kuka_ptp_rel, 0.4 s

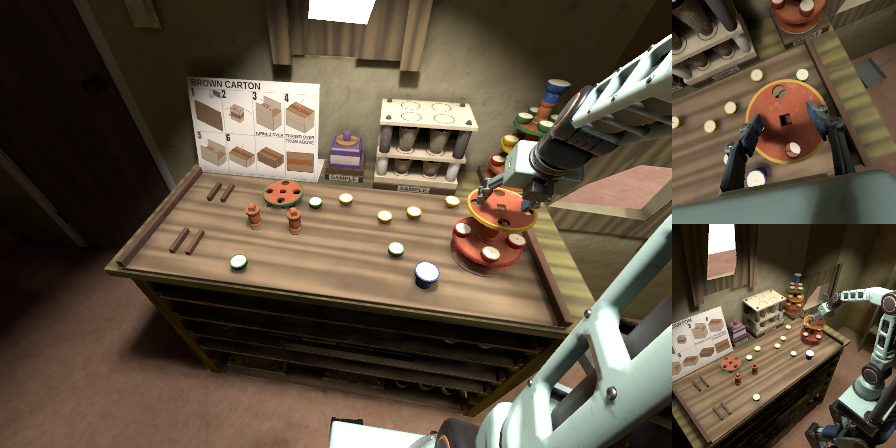R joints 8 5 -12 117 12 28 -20, 527 -148 196, 49 -9 -87, -15 -99 1, 76. Torso joints 267. Base. Head 8 45. Camera 1 146 606, 70 10 -71, 14 -99 0

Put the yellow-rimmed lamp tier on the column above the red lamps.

PTP_REL {A1 0.58, A2 0.79, A3 -0.01, A4 0.23, A5 1.30, A6 -0.86, A7 -1.68}
GRIP(64.6)
